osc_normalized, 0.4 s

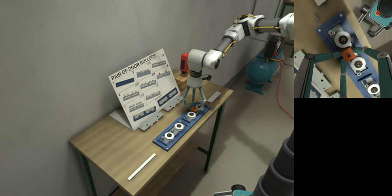R 453 -235 40, -3 1 -100, 2 100 1, 26, tips 0 -12 199, 30 18 201, -10 6 199. Base. Camera 490 732 801, 18 -78 -60, -98 -21 -1

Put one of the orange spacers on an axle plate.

[0.000, 0.000, -0.005, 0.000, 0.000, 0.000, 0.87, 0.000, 0.000, 0.000, 0.000, 0.000, 0.000, 0.000, 0.000, 0.000, 0.000, 0.000, 0.000]
